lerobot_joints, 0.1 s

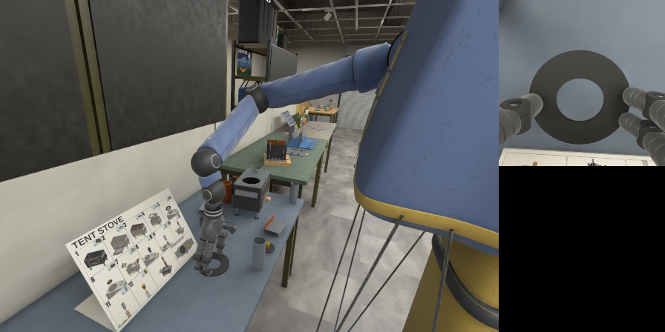R joints 75 12 -113 101 -65 -20 83, 573 84 116, 0 2 -100, -8 100 2, 84, tips 0 -54 176, 15 53 178, -15 53 178. Torso joints 895. Base. Camera 182 664 721, 39 -85 -34, -90 -43 5
{"j1.pos": 75.2, "j2.pos": 11.7, "j3.pos": -113.4, "j4.pos": 100.8, "j5.pos": -65.3, "j6.pos": -19.5, "j7.pos": 83.4, "grip.pos": 55, "thumb_x.pos": 0.0, "thumb_y.pos": -53.6, "thumb_z.pos": 176.4, "index_x.pos": 15.2, "index_y.pos": 53.0, "index_z.pos": 178.1, "middle_x.pos": -15.2, "middle_y.pos": 52.8, "middle_z.pos": 178.1, "t1.pos": 894.6, "forward.pos": 0.0, "left.pos": 0.0, "turn_left.pos": 0.0}

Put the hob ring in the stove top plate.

{"j1.pos": 77.7, "j2.pos": 17.3, "j3.pos": -113.7, "j4.pos": 105.0, "j5.pos": -65.4, "j6.pos": -19.0, "j7.pos": 81.2, "grip.pos": 46, "thumb_x.pos": 0.0, "thumb_y.pos": -23.7, "thumb_z.pos": 171.2, "index_x.pos": 15.2, "index_y.pos": 29.4, "index_z.pos": 174.8, "middle_x.pos": -15.2, "middle_y.pos": 29.2, "middle_z.pos": 174.8, "t1.pos": 895.4, "forward.pos": 0.0, "left.pos": 0.0, "turn_left.pos": 0.0}
